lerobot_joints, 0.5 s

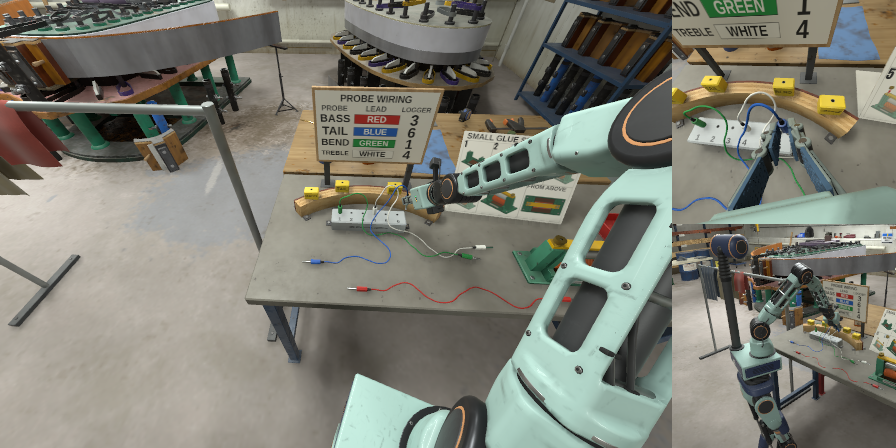R joints 15 38 28 111 -24 -5 -12, 649 151 151, 59 34 -73, 58 -81 9, 14. Torso joints 436. Base. Camera -6 163 711, 62 24 -74, 35 -94 0
{"j1.pos": 15.4, "j2.pos": 38.1, "j3.pos": 28.1, "j4.pos": 111.1, "j5.pos": -24.2, "j6.pos": -5.0, "j7.pos": -11.6, "grip.pos": 10, "t1.pos": 436.2, "forward.pos": 0.0, "left.pos": 0.0, "turn_left.pos": 0.0}

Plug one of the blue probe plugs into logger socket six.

{"j1.pos": 18.4, "j2.pos": 45.1, "j3.pos": 32.1, "j4.pos": 108.2, "j5.pos": -25.2, "j6.pos": -6.6, "j7.pos": -11.2, "grip.pos": 0, "t1.pos": 436.3, "forward.pos": -0.1, "left.pos": -0.1, "turn_left.pos": 0.0}
